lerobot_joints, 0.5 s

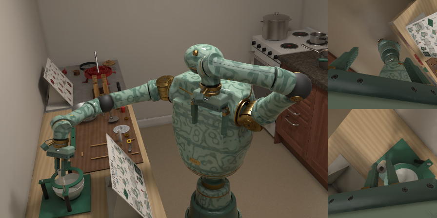R joints 81 45 -68 65 -129 92 -33, 635 -355 231, 32 14 -94, 39 -92 0, 19. L joints 163 43 -119 102 -88 125 -173, 356 233 545, 7 0 -100, 0 -100 0, 110. Torso joints 385. Base. Camera 1199 848 1168, -63 -62 -47, -67 74 -6
{"right_j1.pos": 81.4, "right_j2.pos": 44.9, "right_j3.pos": -68.2, "right_j4.pos": 65.0, "right_j5.pos": -129.0, "right_j6.pos": 91.6, "right_j7.pos": -33.0, "right_grip.pos": 17, "left_j1.pos": 162.9, "left_j2.pos": 43.4, "left_j3.pos": -119.1, "left_j4.pos": 102.0, "left_j5.pos": -88.0, "left_j6.pos": 125.4, "left_j7.pos": -172.8, "left_grip.pos": 100, "t1.pos": 384.6, "forward.pos": 0.0, "left.pos": 0.0, "turn_left.pos": 0.0}

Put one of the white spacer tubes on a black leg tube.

{"right_j1.pos": 75.5, "right_j2.pos": 44.0, "right_j3.pos": -67.5, "right_j4.pos": 63.7, "right_j5.pos": -128.6, "right_j6.pos": 84.7, "right_j7.pos": -31.3, "right_grip.pos": 0, "left_j1.pos": 162.9, "left_j2.pos": 43.4, "left_j3.pos": -119.1, "left_j4.pos": 102.0, "left_j5.pos": -88.0, "left_j6.pos": 125.4, "left_j7.pos": -172.8, "left_grip.pos": 100, "t1.pos": 384.6, "forward.pos": 0.0, "left.pos": 0.1, "turn_left.pos": 0.0}
